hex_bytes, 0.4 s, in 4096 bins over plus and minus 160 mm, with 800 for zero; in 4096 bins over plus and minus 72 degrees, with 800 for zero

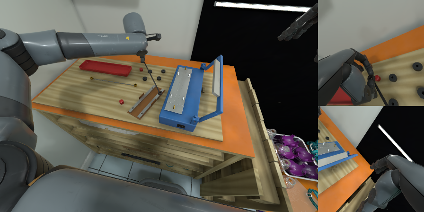R 389 161 330, 0 100 0, -7 0 100, 96, tips 17 -13 122, 29 106 123, 6 107 125, -18 107 121. L -88 371 594, 1 100 -1, 17 -1 -98, 4, tips 17 -31 107, 25 -58 109, 6 -45 63, -13 -42 57. Base. Camera 481, 0 80 60, 100 0 0

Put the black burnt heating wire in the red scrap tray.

8008008008008008000008008008008008008008008008008008008003126058A2804804616FFF800800800800800800800800800800800800800800800
